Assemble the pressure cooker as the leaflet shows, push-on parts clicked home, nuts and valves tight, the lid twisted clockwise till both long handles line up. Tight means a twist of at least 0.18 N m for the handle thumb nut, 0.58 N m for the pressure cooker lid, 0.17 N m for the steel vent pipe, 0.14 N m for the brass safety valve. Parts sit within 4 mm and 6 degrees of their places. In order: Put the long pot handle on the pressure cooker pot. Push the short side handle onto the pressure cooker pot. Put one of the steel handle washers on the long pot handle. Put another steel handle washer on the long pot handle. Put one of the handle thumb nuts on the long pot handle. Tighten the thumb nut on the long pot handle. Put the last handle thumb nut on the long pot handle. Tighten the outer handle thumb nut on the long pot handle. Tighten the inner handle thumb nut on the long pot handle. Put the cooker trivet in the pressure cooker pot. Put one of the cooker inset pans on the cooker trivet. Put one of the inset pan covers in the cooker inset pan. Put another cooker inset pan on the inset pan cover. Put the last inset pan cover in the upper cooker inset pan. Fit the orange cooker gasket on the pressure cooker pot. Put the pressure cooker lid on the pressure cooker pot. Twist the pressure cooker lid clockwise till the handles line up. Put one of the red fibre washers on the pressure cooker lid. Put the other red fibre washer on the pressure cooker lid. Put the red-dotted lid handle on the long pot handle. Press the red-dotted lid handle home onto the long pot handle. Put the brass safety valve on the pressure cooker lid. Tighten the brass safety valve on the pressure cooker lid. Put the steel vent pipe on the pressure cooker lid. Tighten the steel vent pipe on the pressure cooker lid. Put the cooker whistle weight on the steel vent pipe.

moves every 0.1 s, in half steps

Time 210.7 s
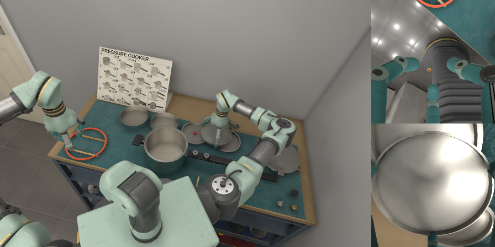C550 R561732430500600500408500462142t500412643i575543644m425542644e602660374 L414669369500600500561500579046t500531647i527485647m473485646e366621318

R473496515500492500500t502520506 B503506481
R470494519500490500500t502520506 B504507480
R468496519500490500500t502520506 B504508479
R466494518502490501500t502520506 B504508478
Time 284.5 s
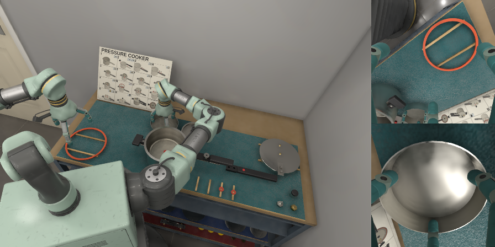C550 R492732444500600500429500430108t500438647i554531650m446531650e541667393 L401688396500600500406500534130t500573647i563464647m437463647e339643366

R498440499
R498414499
R497388498
R497370493
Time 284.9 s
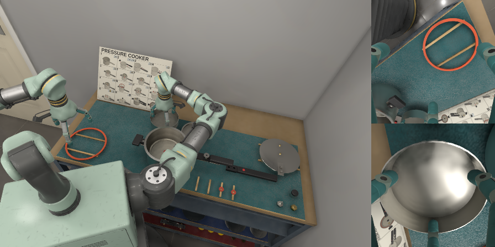C550 R492720445500600500428500430108t500438647i554531650m446531650e542660394 L401688396500600500406500534130t500573647i563464647m437463647e339643366

R499358487
R502372462
R505398426
R509436387i546527473
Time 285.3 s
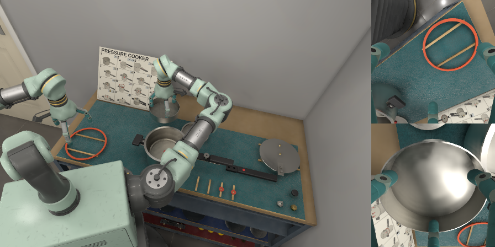C550 R493697439500600500429500430108t500438647i554530650m447532650e545648392 L401688396500600500406500534130t500573647i563464647m437463647e339643366

R511470367500502500500
R511492357m454526473
R509504356
R507512359
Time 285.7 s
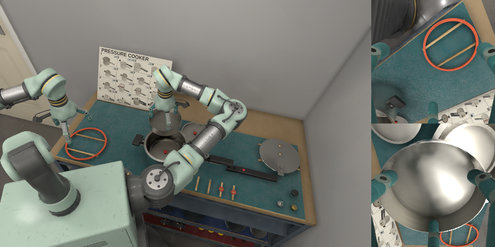C550 R495694415500600501428501431108t500437647i554531650m447532650e556648383 L401688396500600500406500534130t500573647i563464647m437463647e339643366

R507528366497502501500
R506552395
R504578437m453526473
R500582476
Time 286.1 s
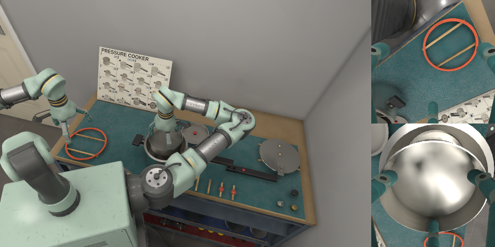C550 R496702396500600501427501431108t500437647i554531650m447532650e562653376 L401688396500600500406500534130t500573647i563464647m437463647e339643366

R497568493m453525473
R497540498
hold
R499502497
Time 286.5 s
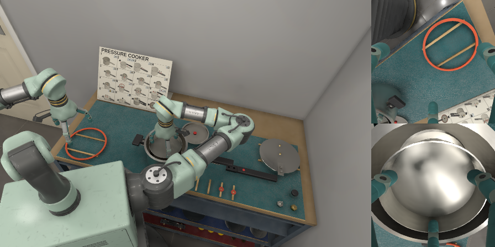C550 R496712396500600500427500431108t500437647i553531650m446531650e562658376 L401688396500600500406500534130t500573647i563464647m437463647e339643366

hold
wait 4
Ri546528473
hold
hold
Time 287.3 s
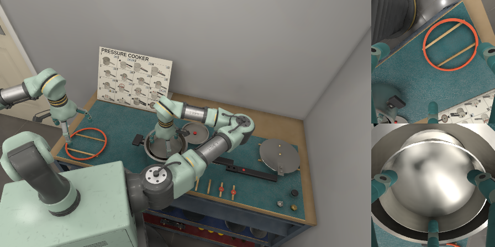C550 R496712396500600500427500431108t500437647i553531650m446531650e563658375 L401688396500600500406500534130t500573647i563464647m437463647e339643366

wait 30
Rm453525473
hold
hold
hold
hold
hold
hold
hold
hold
hold
hold
hold
hold
hold
hold
hold
hold
hold
hold
hold
hold
hold
hold
hold
hold
hold
hold
hold
hold
hold
R499508497
R499518497
R499524497
R499522497
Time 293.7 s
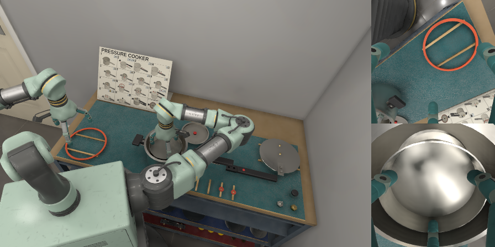C550 R496715396500600500427500431108t500437647i553531650m446531650e563659375 L401688396500600500406500534130t500573647i563464647m437463647e339643366

R499518497
R499514497
hold
R499502497500500500500
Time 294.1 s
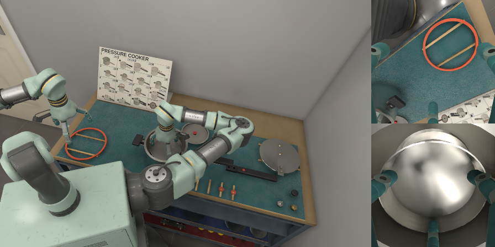C550 R496718396499600500427500431108t500437647i553531650m446531650e563660375 L401688396500600500406500534130t500573647i563464647m437463647e339643366

R499500497500500500500i546527473
hold
hold
hold
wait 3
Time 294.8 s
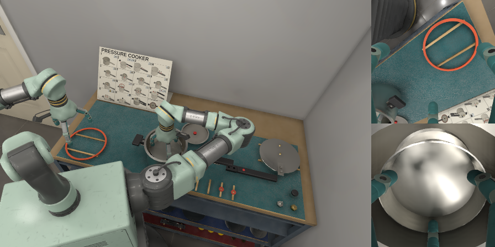C550 R496718396498600500427499431108t500437647i553531650m446531650e563660374 L401688396500600500406500534130t500573647i563464647m437463647e339643366

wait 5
Rt500478494i528517487m471516487
Rt500500499i505503496m495503496
Rt500504500i500500497m500500497
Ri497498498m503498498
Rt500504500i499498499m501499499
R497498498i498498500m502498500
